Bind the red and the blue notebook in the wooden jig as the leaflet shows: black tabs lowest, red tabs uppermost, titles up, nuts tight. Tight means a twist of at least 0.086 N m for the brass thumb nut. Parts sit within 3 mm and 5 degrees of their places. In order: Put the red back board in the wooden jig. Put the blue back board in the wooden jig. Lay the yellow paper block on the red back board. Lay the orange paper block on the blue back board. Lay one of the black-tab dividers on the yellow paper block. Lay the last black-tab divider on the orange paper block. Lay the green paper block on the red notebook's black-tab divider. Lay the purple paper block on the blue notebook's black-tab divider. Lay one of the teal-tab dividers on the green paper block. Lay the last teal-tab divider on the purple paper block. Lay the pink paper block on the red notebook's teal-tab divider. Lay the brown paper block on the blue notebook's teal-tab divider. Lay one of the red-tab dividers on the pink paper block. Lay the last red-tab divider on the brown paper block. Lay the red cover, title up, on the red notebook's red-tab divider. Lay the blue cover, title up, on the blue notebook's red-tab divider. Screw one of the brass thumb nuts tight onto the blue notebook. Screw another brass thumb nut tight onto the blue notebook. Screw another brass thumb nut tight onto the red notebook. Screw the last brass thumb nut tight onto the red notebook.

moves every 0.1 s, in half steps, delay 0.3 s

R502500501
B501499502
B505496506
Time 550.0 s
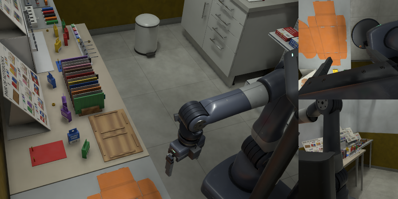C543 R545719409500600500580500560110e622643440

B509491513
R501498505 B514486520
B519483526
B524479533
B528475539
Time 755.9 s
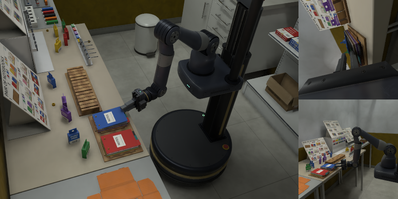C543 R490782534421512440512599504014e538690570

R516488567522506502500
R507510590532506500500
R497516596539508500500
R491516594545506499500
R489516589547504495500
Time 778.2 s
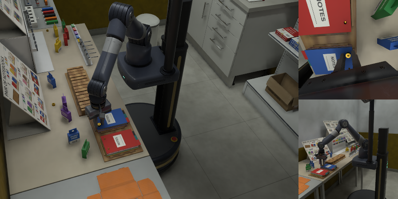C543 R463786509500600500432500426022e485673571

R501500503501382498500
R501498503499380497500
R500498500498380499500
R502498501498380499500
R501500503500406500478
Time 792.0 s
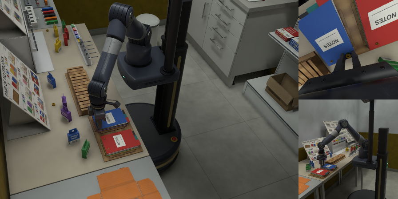C543 R463786509500600500547500412022e484673571

R501498503
hold
R501498503500528500500
R501498503500574500500
R501498503500608500500
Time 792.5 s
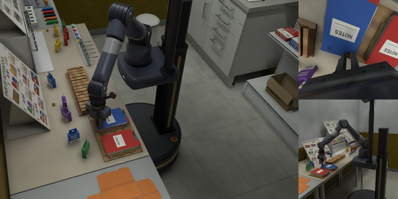C543 R463786509500600500586500448015e484673571

R501498503500620500500
R501498503500622500500
R502498501500622500500
R502498501502622501500
R502498501502622501500
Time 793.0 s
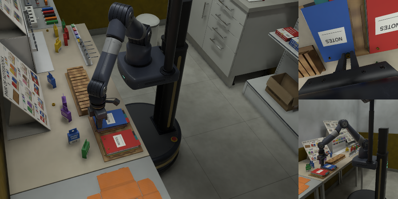C543 R463786509500600500523500403015e484673571

R501498503500620500500
R501500503500620500500
R501498503502620501500
R501498503500622500500
R501500503500622500500
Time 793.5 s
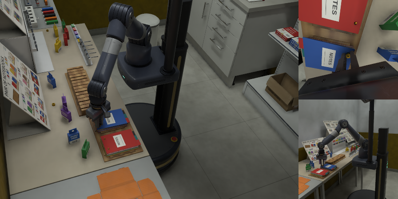C543 R463787509500600500422500437015e484674571

R501500503500620500500
R502500501500620500500
R502500501500622500500
R501500503500620500500
R501500503500622500500
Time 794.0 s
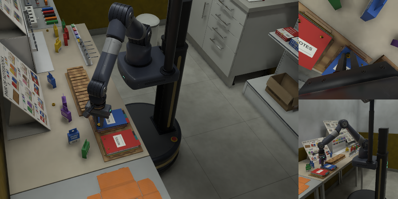C543 R463787509500600500410500544015e484674571

R501500503500624500500
R501500503500620500500
R501500503500622500500
R501500503500620500500
R501500503500622500500
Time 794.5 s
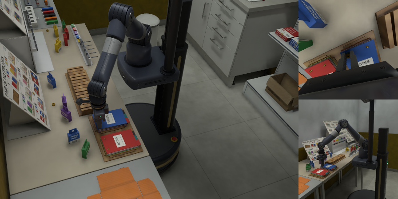C543 R463787509500600500501500600014e484674571

R501500503500620500500
R501500503500620500500
R501500503500622500500
R501500503500594500500
R501500503500546500500
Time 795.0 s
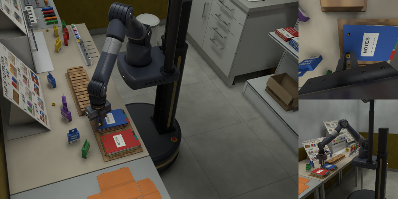C543 R463787509500600500590500543014e484673571

hold
hold
hold
hold
R501500503500500500510
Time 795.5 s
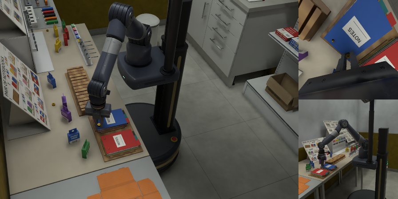C543 R463787509500600499600500490014e484673571

R501500503500500500508
hold
hold
R499500502500472500500
R499500502500424500500
R500500500500392500500
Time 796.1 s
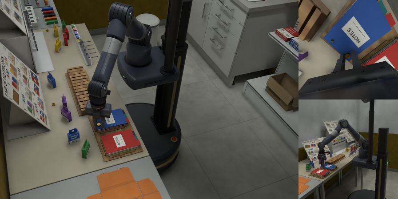C543 R464787509500600500600500490022e484673571

R500500500500380500500
R501500503501382498500
R500500504501380498500
R501500503499378497500
R502500501499380497500
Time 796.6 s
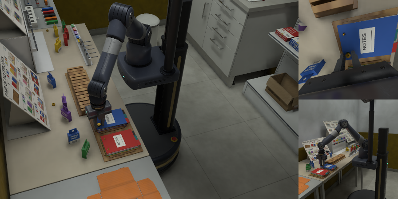C543 R463787509500600500583500556022e485674571

R502500501500380500500
R502500501500380500500
R503500502500380500500
R501500503501380498500
R502500504501380498500
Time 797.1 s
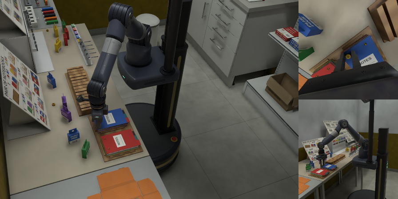C543 R463787509500600500474500597022e484674571

R501500503501382498500
R502500504500380500500
R501500503498378499500
R501500503501380498500
R500500504500380500500
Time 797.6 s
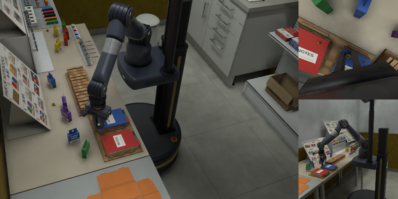C543 R463787509500600500402500519022e485674571

R501500503500378500500
R502500501500378500500
R500500500500380500500
R501500503500382500500
R501500503500380500500
